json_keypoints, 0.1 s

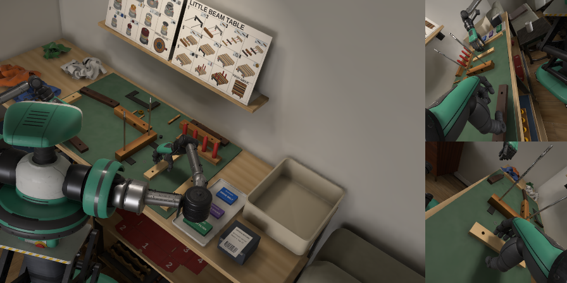R 435 -313 888, 0 0 -100, 44 90 1, 54, tips 15 13 124, 21 81 126, 4 81 126, -12 81 122, -27 84 109. L 471 152 941, 0 0 -100, 5 100 0, 26, tips 16 -18 106, 16 -76 108, 6 -43 74, -10 -40 66, -21 -39 60. Base. Camera -834 -581 2232, 74 4 -67, 18 -97 14
{"right": {"points": [434.3, -313.8, 1007.8, 418.6, -346.3, 887.6, 451.3, -280.4, 888.0], "thumb": [14.7, 12.5, 124.4], "index": [21.0, 80.8, 125.6], "middle": [4.0, 81.4, 125.5], "ring": [-12.4, 81.4, 121.6], "little": [-27.4, 84.2, 109.4]}, "left": {"points": [471.1, 151.5, 1060.9, 472.3, 174.8, 940.9, 469.9, 128.4, 940.9], "thumb": [15.9, -18.1, 106.3], "index": [16.2, -75.8, 107.8], "middle": [6.3, -43.4, 74.3], "ring": [-10.1, -40.0, 66.0], "little": [-21.5, -38.9, 59.6]}, "base": [0.0, 0.0, 0.000]}

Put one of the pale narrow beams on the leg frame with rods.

{"right": {"points": [392.6, -361.8, 1001.3, 375.9, -394.7, 881.3, 408.7, -328.4, 881.3], "thumb": [14.8, 12.3, 124.4], "index": [21.0, 81.0, 125.6], "middle": [4.1, 80.9, 125.5], "ring": [-12.3, 80.8, 121.7], "little": [-27.5, 83.3, 109.4]}, "left": {"points": [471.0, 151.5, 1061.0, 472.2, 175.0, 941.1, 469.8, 128.4, 941.0], "thumb": [15.5, -17.5, 106.4], "index": [16.2, -75.8, 107.7], "middle": [6.3, -43.4, 74.4], "ring": [-10.2, -39.9, 66.0], "little": [-20.6, -38.7, 58.9]}, "base": [-0.1, 0.2, 0.000]}
